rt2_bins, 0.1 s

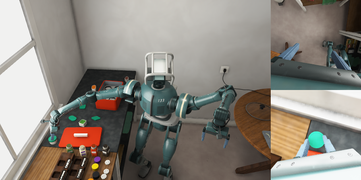R 535 -676 65, 27 -23 -93, -65 -76 0, 46. L 345 468 368, 0 0 -100, 0 -100 0, 110. Base. Camera 1295 473 1351, -72 -38 -58, -45 89 -2

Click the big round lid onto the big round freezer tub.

0 128 128 126 128 128 128 150 128 128 128 128 128 128 0 128 128 128
